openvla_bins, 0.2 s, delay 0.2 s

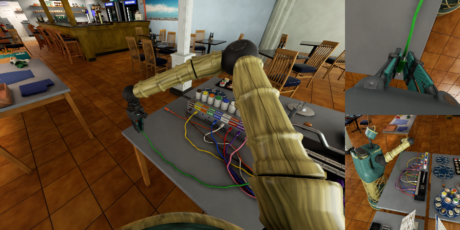R -206 77 769, -1 78 62, -73 42 -54, 16. Base. Camera 1426, 0 -78 -62

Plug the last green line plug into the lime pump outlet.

160 118 127 127 151 146 0 128 128 128
